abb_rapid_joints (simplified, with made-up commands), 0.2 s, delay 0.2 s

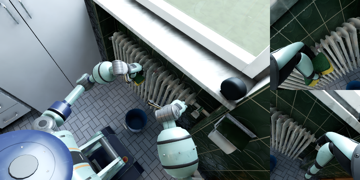R joints 127 36 -99 97 -92 81 -119, 570 -133 859, 0 0 -100, 100 0 0, 96, tips 15 -12 123, 21 106 124, 4 106 125, -13 107 122. L joints 73 29 -38 100 41 -105 40, 621 178 776, 10 1 -99, -99 0 -10, 43, tips 16 -14 125, 21 -73 126, 4 -71 125, -13 -68 122. Torso joints 27. Camera 269 -204 1554, 31 36 -88, 75 -66 0
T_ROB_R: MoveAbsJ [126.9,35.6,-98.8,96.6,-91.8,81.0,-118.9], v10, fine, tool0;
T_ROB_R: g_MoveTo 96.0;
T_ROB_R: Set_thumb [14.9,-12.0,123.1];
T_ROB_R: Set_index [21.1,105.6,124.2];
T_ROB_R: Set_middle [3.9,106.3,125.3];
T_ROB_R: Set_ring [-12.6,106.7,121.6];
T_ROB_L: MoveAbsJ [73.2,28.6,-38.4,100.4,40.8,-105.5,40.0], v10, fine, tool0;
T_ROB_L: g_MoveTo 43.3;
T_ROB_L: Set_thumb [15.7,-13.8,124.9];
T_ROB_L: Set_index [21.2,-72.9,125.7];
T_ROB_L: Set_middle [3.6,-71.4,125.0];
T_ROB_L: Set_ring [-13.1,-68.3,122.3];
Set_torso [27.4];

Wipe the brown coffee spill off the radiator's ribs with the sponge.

T_ROB_R: MoveAbsJ [126.9,35.7,-98.7,96.7,-91.8,81.0,-118.8], v10, fine, tool0;
T_ROB_L: MoveAbsJ [73.1,28.6,-38.2,100.5,40.7,-105.7,39.9], v10, fine, tool0;
T_ROB_L: g_MoveTo 28.9;
T_ROB_L: Set_thumb [14.7,-20.3,124.6];
T_ROB_L: Set_index [21.2,-69.4,125.2];
T_ROB_L: Set_middle [3.9,-70.4,125.0];
T_ROB_L: Set_ring [-12.9,-65.6,121.8];
Set_torso [21.0];
